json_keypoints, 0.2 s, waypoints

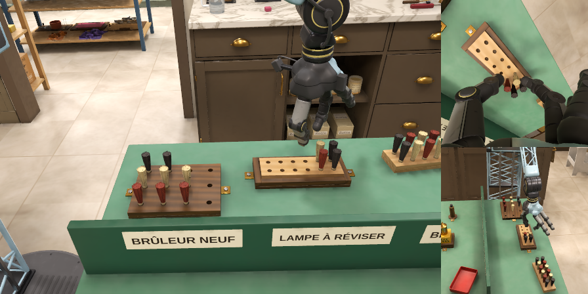R 898 112 120, 6 6 -100, 62 78 9, 35, tips 0 -34 178, 30 125 157, 0 24 178, -30 125 157. Base. Camera 746 -586 574, -7 81 -59, 100 6 -4
{"arm": {"points": [890.6, 104.4, 239.6, 880.8, 90.7, 117.7, 914.9, 133.1, 122.5], "thumb": [0.0, -34.0, 178.4], "index": [30.3, 124.6, 156.8], "middle": [0.0, 23.9, 177.9], "ring": [-30.3, 124.6, 156.8]}, "base": [0.0, 0.0, 0.000]}

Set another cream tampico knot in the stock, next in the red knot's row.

{"arm": {"points": [840.3, 87.7, 241.4, 833.0, 77.0, 119.8, 860.6, 115.1, 124.0], "thumb": [0.0, -27.0, 176.1], "index": [30.3, 124.0, 157.4], "middle": [0.0, 24.0, 177.8], "ring": [-30.3, 124.0, 157.4]}}
